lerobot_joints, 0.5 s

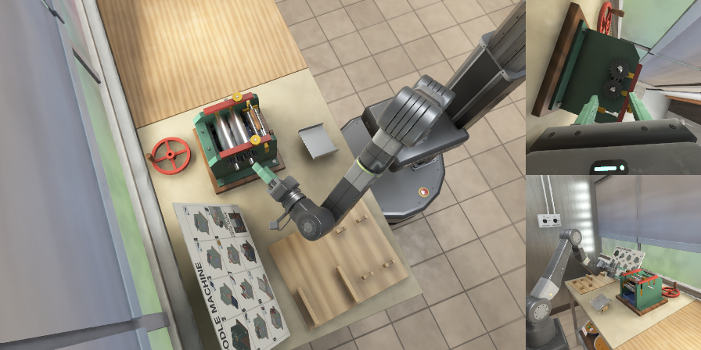R joints -27 50 87 -78 89 24, 631 28 150, 32 -94 -15, 42 0 91, 56. Torso joints 291. Base. Camera 729 362 1144, -9 -30 -95, -93 37 -3
{"j1.pos": -26.6, "j2.pos": 49.7, "j3.pos": 87.2, "j4.pos": -78.4, "j5.pos": 89.0, "j6.pos": 24.1, "grip.pos": 51, "t1.pos": 291.2, "forward.pos": 0.0, "left.pos": 0.0, "turn_left.pos": 0.0}

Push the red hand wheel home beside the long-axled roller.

{"j1.pos": -26.8, "j2.pos": 50.0, "j3.pos": 87.2, "j4.pos": -78.3, "j5.pos": 89.1, "j6.pos": 24.3, "grip.pos": 51, "t1.pos": 302.5, "forward.pos": 0.0, "left.pos": -0.1, "turn_left.pos": 0.0}
